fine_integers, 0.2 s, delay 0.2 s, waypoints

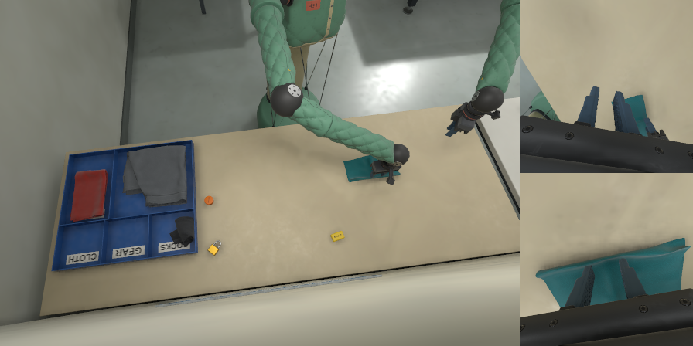R 882 31 40, 0 0 -100, -21 -98 0, 38. L 854 311 223, 0 0 -100, 74 -67 0, 22. Base. Camera 1153 -619 1237, -36 11 -93, 33 94 -2
88250,3079,3979,-31228,3387,53,3781,85368,31144,22280,28719,12718,44,2220,0,0,0

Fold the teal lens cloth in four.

88195,3019,3717,-31188,3439,-14,6181,85381,31142,22268,28719,12718,43,2220,4,-5,-1
